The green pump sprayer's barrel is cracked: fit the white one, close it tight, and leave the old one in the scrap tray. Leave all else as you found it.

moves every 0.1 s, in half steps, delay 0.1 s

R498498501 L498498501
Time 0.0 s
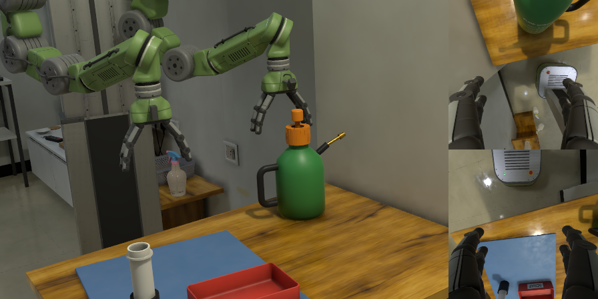C516 R452601587500600500595500530126t518426647i518574647m482574647r482426647e394554636 L532601649500600500404500470126t518574647i518426647m482426647r482574647e467559685

hold
Le502514499
R497500503e500498500 Le503520497
Re498502501 Le503514497
hold
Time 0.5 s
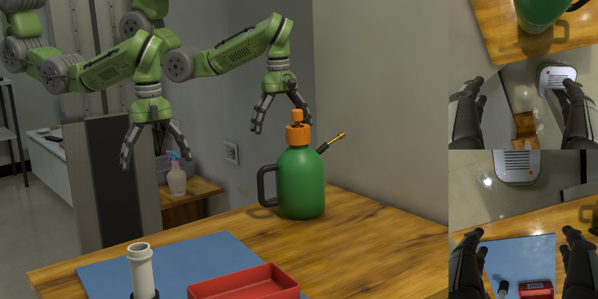C516 R452601587500600500595500530126t518426647i518574647m482574647r482426647e394554636 L532601649500600500404500470126t518574647i518426647m482426647r482574647e467561685

hold
hold
B500500501
B501497506
B504493515
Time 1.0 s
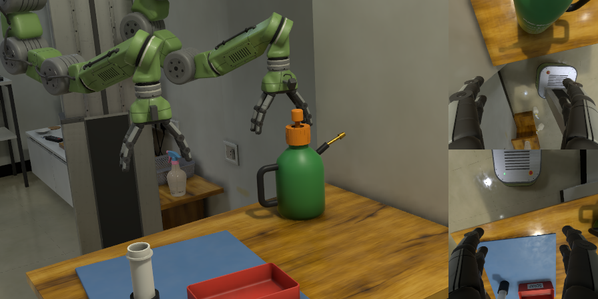C516 R452601588500600500595500530126t518426647i518574647m482574647r482426647e394554636 L532601649500600500404500470126t518574647i518426647m482426647r482574647e467561685

L496498501 B507488525
B509484534
B511480542
B514477551
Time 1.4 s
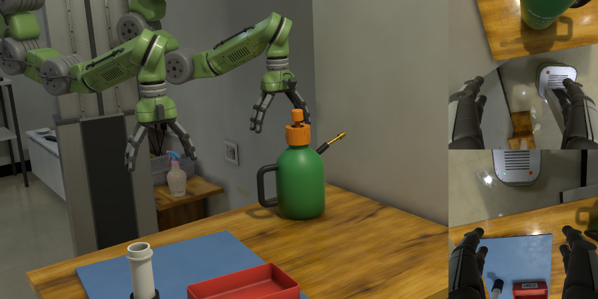C516 R456601587500600500593500536126t518426647i518574647m482574647r482426647e394554632 L531601654500600500407500464126t518574647i518426647m482426647r482574647e464561685

B517473559
B518470566
B520467572
B522466577
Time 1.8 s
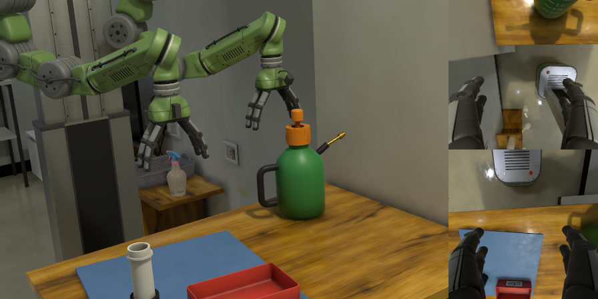C516 R464601587500600500586500550126t518426647i518574647m482574647r482426647e396554621 L528601665500600500414500450126t518574647i518426647m482426647r482574647e457561685

B523464581
B524462585
B524461586
B525461586
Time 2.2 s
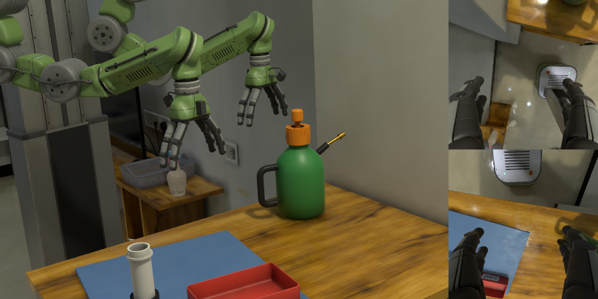C516 R476601589500600500573500569126t518426647i518574647m482574647r482426647e402554607 L520601679500600500427500431126t518574647i518426647m482426647r482574647e447561683

B524462586
B524463584
B523463582
B522465578
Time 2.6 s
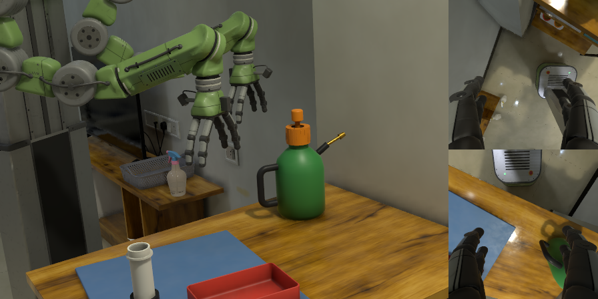C516 R488601594500600500554500584126t518426647i518574647m482574647r482426647e412554594 L509601692500600500446500416126t518574647i518426647m482426647r482574647e437561678

B520467573
B519469568
B517472560
B515476553
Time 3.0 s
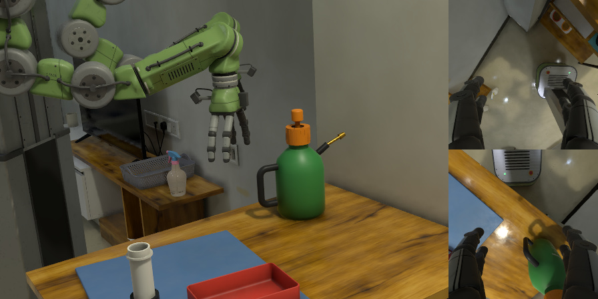C516 R497601601500600500534500594126t518426647i518574647m482574647r482426647e423554584 L497601701500600500465500406126t518574647i518426647m482426647r482574647e429561672

B512480545
B509484536
B507487527
B505492518
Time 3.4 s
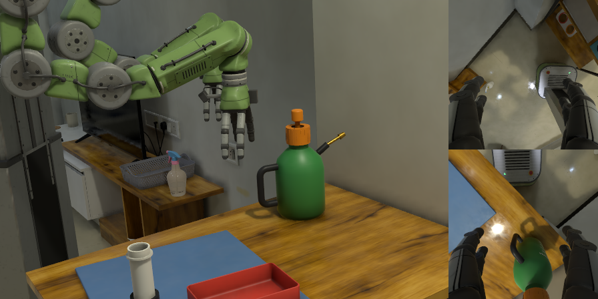C516 R502601606500600500522500598126t518426647i518574647m482574647r482426647e431554580 L488601705500600500478500402126t518574647i518426647m482426647r482574647e425561668

hold
hold
hold
hold
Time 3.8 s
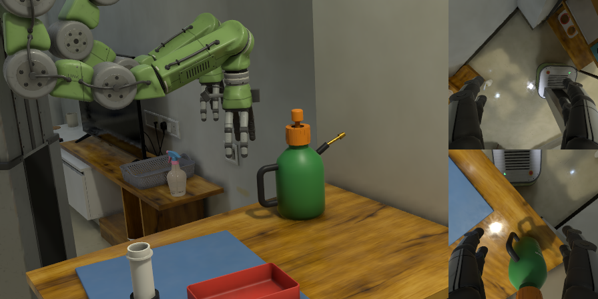C516 R503601607500600500518500598126t518426647i518574647m482574647r482426647e433554579 L486601706500600500481500402126t518574647i518426647m482426647r482574647e424561666

hold
hold
R502498491501494496500t500502500i500498500m500498500r500502500 L506494479500522500500t500498500i500502500m500502500r500498500
R504496486502486491500t500508500i500492500m500492500r500508500e495506497 L514492464500548500500t500492500i500508500m500508500r500492500e498486494
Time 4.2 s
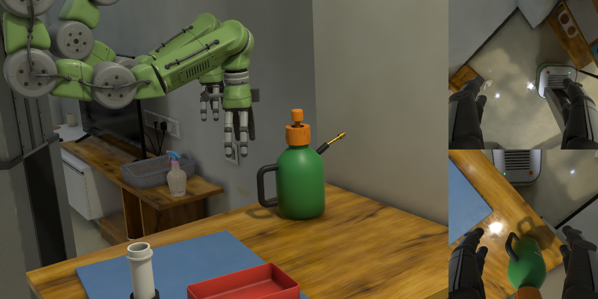C516 R503601608500600500519500598126t518426647i518574647m482574647r482426647e433554579 L486601707500600500481500402126t518574647i518426647m482426647r482574647e424561667

R508496479502480485500t500512500i500488500m500488500r500512500e480512487 L524488447500574500500t500488500i500512500m500512500r500488500
R509496474501476481500t500511500i500489500m500489500r500511500 L530486433500592500500t500489500i500511500m500511500r500489500
R510496472500472479500t500508499i500489499m500489499r500511499 L534484425500602500500t500492500i500511500m500511500r500489500
R514492471502470479500t500506500i500489500m500489500r500511500 L535482423499606498500t500494500i500511500m500511500r500489500
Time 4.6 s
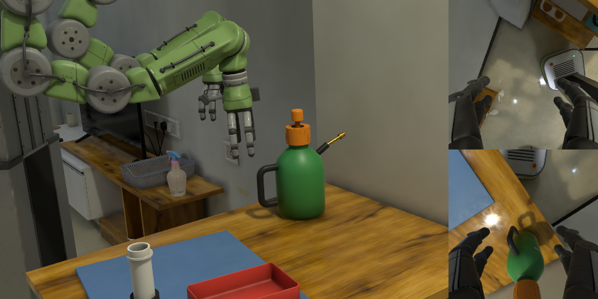C516 R505601604509600501506498600108t518438647i518562647m482562647r482438647e429557576 L491600697499600501438500421109t518563647i518437647m482437647r482563647e425560665

R514494469502470479500t500505500i500489500m500489500r500511500 L536484425498606499500t500495500i500511500m500511500r500489500
R514496471502470479500t500506500i500488500m500488500r500512500 L534484425498606501500t500495500i500511500m500511500r500489500
R512496471500472479500t500507500i500489500m500489500r500511500 L534480425500606500500t500493500i500510500m500510500r500490500
R511496474501476481500t500508500i500496500m500496500r500504500 L534478425500606500500t500492500i500504500m500504500r500496500
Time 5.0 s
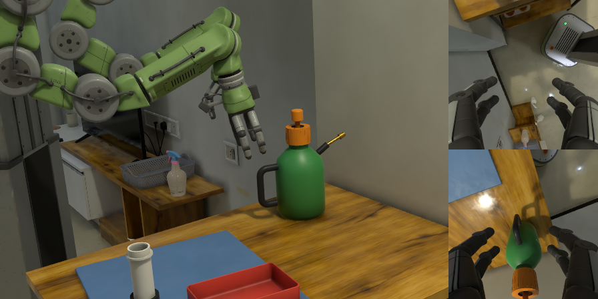C516 R509599598523597506484498599088t518445647i518549647m482549647r482451647e423560572 L499596681500600500401500485089t518555647i518450647m482450647r482550647e428560665

R508496479502480485500t500509500i500495500m500495500r500505500 L534476425498606501500t500491500i500504500m500504500r500496500
R504498486501486489500t500509500i500497500m500497500r500503500 L534474425498606501500t500501500i500502500m500502500r500498500
R500500494t500500501i500493499m500493499r500507499 L533472428498606499500t500497500i500513499m500513499r500487499
R499498498499498498500t500509499i500480497m500480497r500520497 L533468430499606498500t500501500i500501500m500501500r500499500
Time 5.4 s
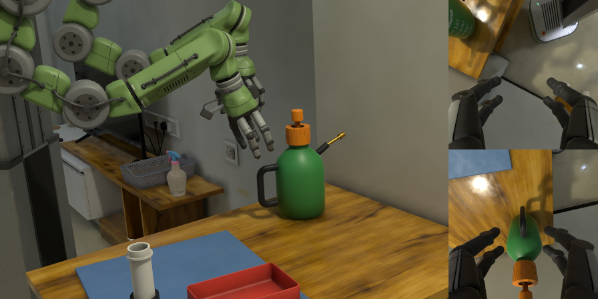C516 R511599594532594511469499595071t518455647i518542647m482542647r482458647e419562570 L506592666499600501418499557075t518547647i518456647m482456647r482544647e435557663

Rt500500499i500499500m500499500r500501500 L533464430500604500500t500495500
R498498499t500511498i500492499m500492499r500508499 L533462430500606500500t500496500
Rt500499500i500510501m500510501r500490501 L532462432498606501500
L531462430498606499500
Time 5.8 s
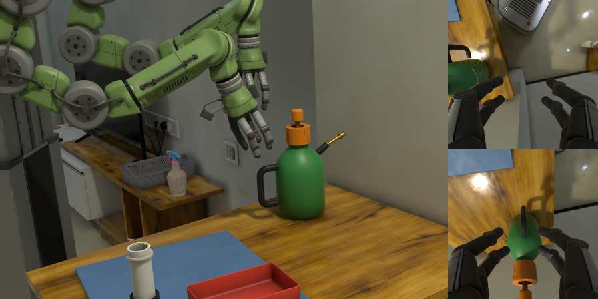C516 R511599594533594511468500595057t518460646i518533646m482533646r482467646e419563570 L514585652500600501480499598071t518545647i518458647m482458647r482542647e443550659

L531462430498606499500
L531464430499606498500
L531468430500606500500
L531472430500606500500
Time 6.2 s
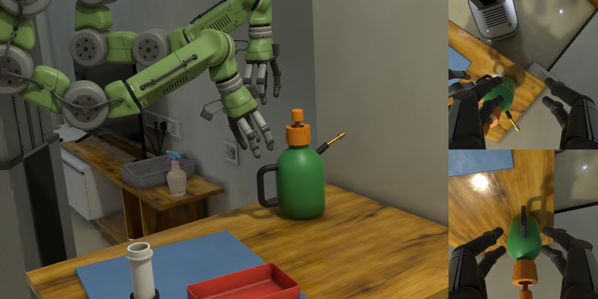C516 R511599594533594511468500595064t518459646i518540646m482540646r482460646e419563570 L521578637500600500553500585070t518543647i518457647m482457647r482543647e451543654

Re502502499 L533476428498606499500e544472466
Re502504499 L535478427498606499500e542470465
Re502504501 L534484425499606498500e542466460
Re502504501 L534486425499606498500e540466459
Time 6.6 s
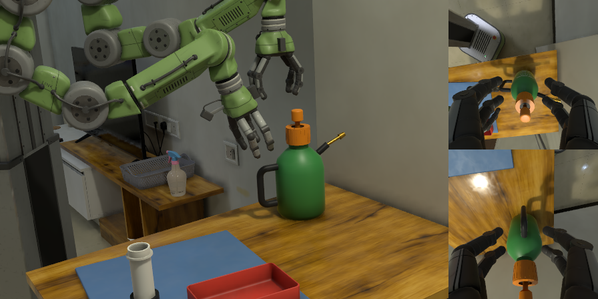C516 R511599594533594511468500595065t518459646i518540646m482540646r482460646e419563570 L529573623499600500597501526070t518543647i518457647m482457647r482543647e460536647

Re502504501 L533490428499602498500e539468461
L533492434498596499500e539474461
L524496447498576499500e533486469
L516496464498552499500
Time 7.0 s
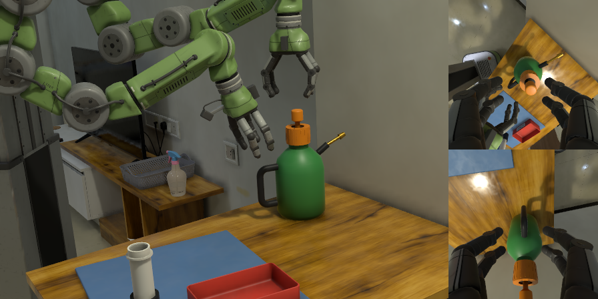C516 R511599594533594511468500595065t518459646i518540646m482540646r482460646e419564570 L536571608499600501589501455070t518543647i518457647m482457647r482543647e469529638

L508498483499526498500
hold
hold
L497498503499500498500
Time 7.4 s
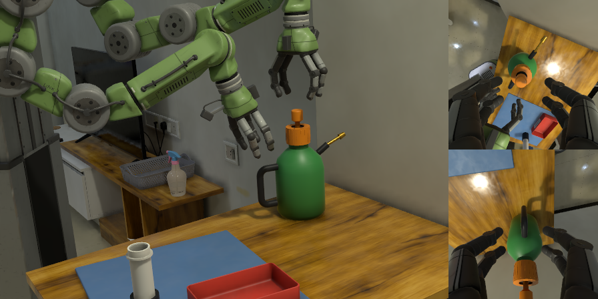C516 R511599594533594511468500595065t518459646i518540646m482540646r482460646e419564570 L539571603499600501576501435070t518543647i518457647m482457647r482543647e472528635

hold
hold
hold
hold
L496498501
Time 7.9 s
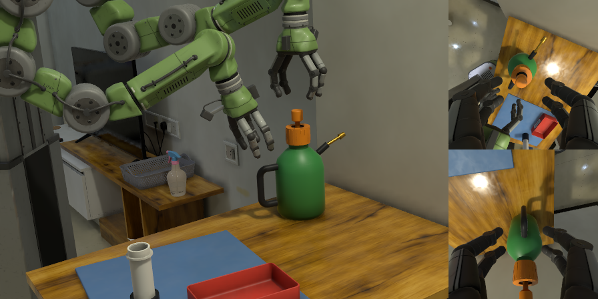C516 R511599594533594511468500595065t518459646i518540646m482540646r482460646e419564570 L539571603500600500576500435070t518543647i518457647m482457647r482543647e471529635

R496498501 L494498502
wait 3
L498498501
hold
hold
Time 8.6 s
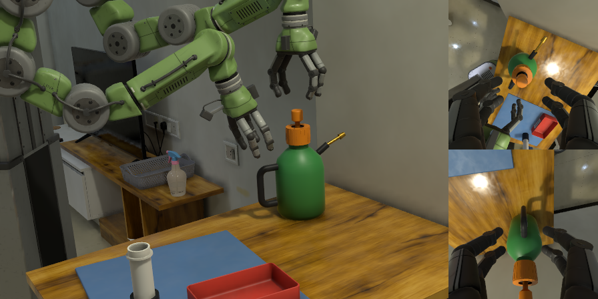C516 R511599594533594511468500595065t518459646i518540646m482540646r482460646e419564570 L538570603500600500576500435070t518543647i518457647m482457647r482543647e471529635

R503516503t500505500i500495500m500495500r500505500e500492500 L496516501t500495500i500505500m500505500r500495500
R508534506 L494536502
R512548507t500505500i500495500m500495500r500505500 L492552502t500495500
R512550507t500505500i500495500m500495500r500505500 L494554502t500498499i500503499m500503499r500497499
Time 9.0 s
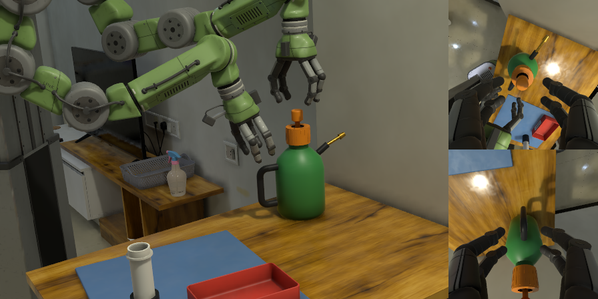C516 R512603595532594511468500595057t518463646i518537646m482537646r482463646e419563570 L538575603500600501576500435062t518539647i518461647m482461647r482539647e471531636

R512544505t500505500i500495500m500495500r500505500 L496554501t500491498i500513498m500513498r500487498
R509536503t500505500i500495500m500495500r500505500 L498554501t500498500i500503500m500503500r500497500
R509528503t500505500i500495500m500495500r500505500 L496554501t500492499i500510499m500510499r500490499
R506524505t500505500i500495500m500495500r500505500 L496552501t500503501i500495501m500495501r500505501
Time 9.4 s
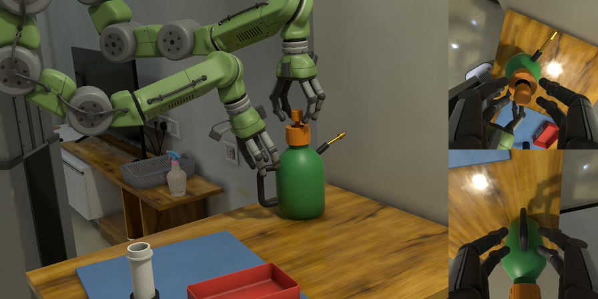C516 R515612595532594511468500595046t518469646i518531646m482531646r482469646e421566570 L538587603500600501576500435049t518534646i518468646m482468646r482532646e469538636

R503514503t500505500i500495500m500495500r500505500 L496542501
Rt500505500i500495500m500495500r500505500 L498534501
Rt500505500i500495500m500495500r500505500 L500518500
Rt500505500i500495500m500495500r500505500 L498506501
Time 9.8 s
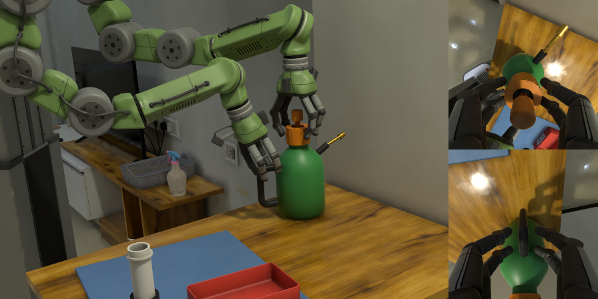C516 R516615596532594511468500595034t518475646i518526646m482526646r482474646e422567571 L538595603500600501576500435055t518536647i518464647m482464647r482536647e469543637

Rt500505500i500495500m500495500r500505500
Rt500504500i500495500m500495500r500505500
Rt500504500i500495500m500495500r500505500 Lt500498500i500502500m500502500r500498500
Rt500504500i500495500m500495500r500505500 Lt500495500i500505500m500505500r500495500
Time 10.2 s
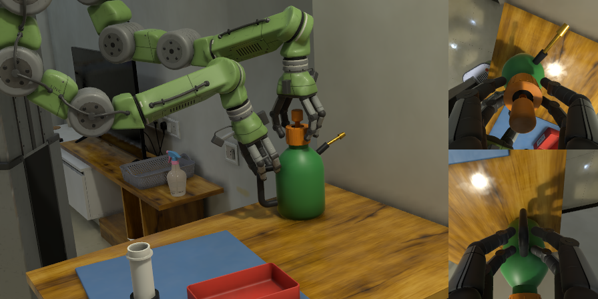C516 R516615596533594511468500595023t518481646i518520646m482520646r482480646e421567571 L538596603500600500576500435056t518536647i518464647m482464647r482536647e469544637

Rt500504500i500495500m500495500r500505500 Lt500495500
Rt500504500i500495500m500495500r500505500 Lt500495500i500505500m500505500r500495500
Rt500504500i500495500m500495500r500505500 Lt500495500i500505500m500505500r500495500
Rt500501500i500499500m500499500r500501500 Lt500495500i500505500m500505500r500495500
Rt500508497i500488495m500488495r500512495 Lt500497499i500504499m500504499r500496499
